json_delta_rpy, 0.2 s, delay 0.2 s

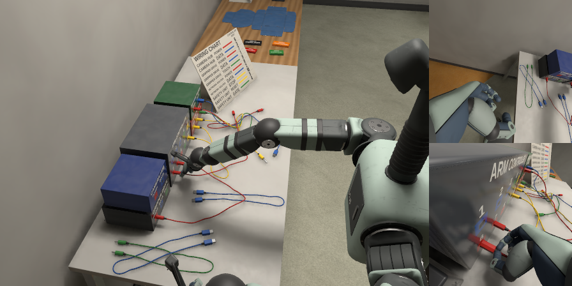R 693 -294 842, 51 19 -84, -4 -97 -25, 0, tips 13 30 91, 16 44 92, 6 37 52, -9 37 46. L 479 316 1151, -11 -84 -53, -63 -35 69, 16, tips 14 -20 90, 14 -59 91, 5 -37 62, -8 -34 55. Base. Camera 338 670 1867, 17 -74 -65, -98 -21 -1

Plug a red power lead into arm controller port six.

{"right": {"position": {"x": -0.2, "y": 0.0, "z": 0.3}, "grip": 0.17, "thumb": {"thumb_x": -0.8, "thumb_y": -11.9, "thumb_z": 3.3}, "index": {"index_x": -1.9, "index_y": 13.7, "index_z": 3.1}, "middle": {"middle_x": 0.0, "middle_y": 0.0, "middle_z": 4.4}, "ring": {"ring_x": 0.0, "ring_y": -1.3, "ring_z": 3.4}}, "left": {"position": {"x": -0.6, "y": 0.0, "z": 0.3}}}
